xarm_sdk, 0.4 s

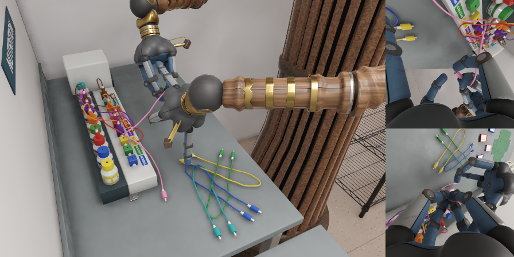R 539 -80 1069, 9 62 -78, 79 42 44, 0, tips 0 -12 179, 8 0 178, -1 7 181, -11 0 179. L 545 -24 1028, -5 -73 -69, 100 -8 0, 26, tips 0 23 163, 145 0 158, 0 -23 163, -154 0 150. Base. Camera 861 629 1562, -40 -67 -63, -86 51 1
right.set_servo_cartesian([539.3, -79.7, 1069.4, 150.6, -27.1, 132.4])
right.set_gripper_position(0)
right.move_thumb(0.0, -12.5, 179.1)
right.move_index(7.6, -0.1, 178.4)
right.move_middle(-1.0, 6.6, 181.1)
right.move_ring(-11.1, -0.2, 179.1)
left.set_servo_cartesian([544.6, -24.4, 1028.2, 179.8, 46.7, 85.5])
left.set_gripper_position(114)
left.move_thumb(0.0, 23.0, 163.0)
left.move_index(145.3, 0.1, 158.3)
left.move_middle(-0.2, -22.8, 162.9)
left.move_ring(-153.7, 0.0, 149.7)
base.move(0.0, 0.0, 0.0)

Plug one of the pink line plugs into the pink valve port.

right.set_servo_cartesian([539.7, -78.7, 1069.8, 150.3, -27.3, 132.5])
right.move_thumb(0.0, 8.4, 166.2)
right.move_index(-20.4, -0.2, 158.4)
right.move_middle(0.1, -26.4, 158.0)
right.move_ring(18.7, 0.5, 158.2)
left.set_servo_cartesian([550.9, 59.3, 1026.9, 179.8, 38.0, 85.3])
left.move_thumb(0.0, 22.9, 163.0)
left.move_index(145.5, 0.1, 158.2)
left.move_middle(-0.3, -23.2, 162.5)
left.move_ring(-146.7, 0.0, 156.4)
